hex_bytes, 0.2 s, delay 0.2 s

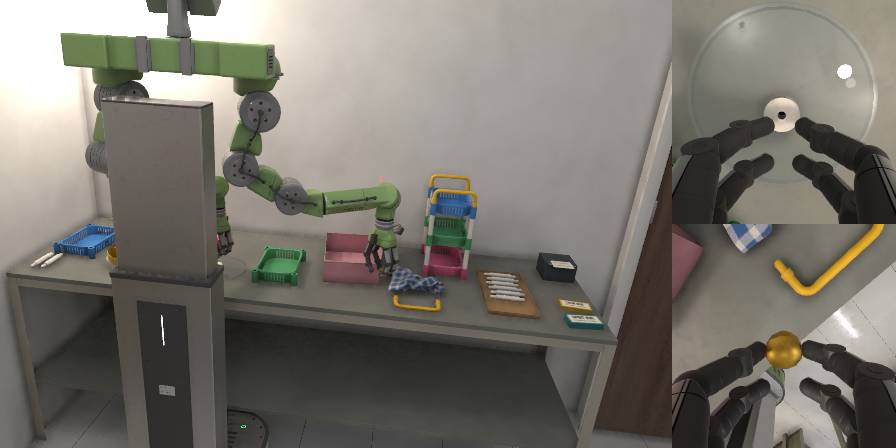R 185 730 1539, 0 100 0, 66 0 -75, 28, tips 18 -21 147, 18 22 147, -18 21 146, -18 -21 146. L -401 809 1789, 0 100 0, -84 0 55, 16, tips 19 16 147, 18 -16 146, -18 -16 147, -18 16 146. Base. Camera 1635, 2 35 94, 100 -5 0

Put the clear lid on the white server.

800800800800800800E748008008008008008008008008008008008008427F985D7ED7FC80DB01800800800800800800800800800800800800800800800
